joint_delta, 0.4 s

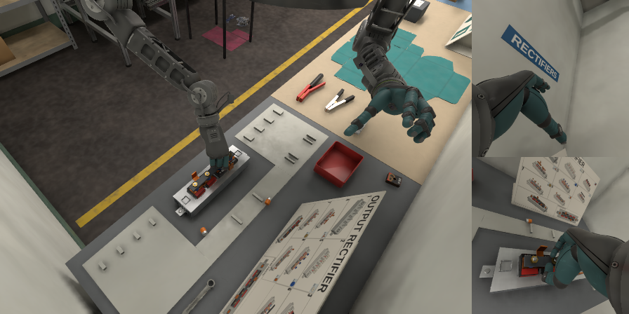R joints -4 62 -56 123 -8 -42 61, 297 -201 70, 1 0 -100, 93 38 1, 7, tips 19 31 106, 18 63 108, 7 43 74, -10 40 66. L joints -25 3 -15 134 33 -1 7, 460 94 445, 77 -62 -15, -50 -44 -75, 96, tips 15 12 123, 21 -106 124, 4 -106 125, -13 -107 122. Torso joints 536. Base. Camera 800 -137 805, -58 -2 -81, -7 100 3

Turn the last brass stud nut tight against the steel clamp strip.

R529497503477542513475499t499500500i500499499m500500500r500500500 L499503503502501499501500m500500500 B500500500
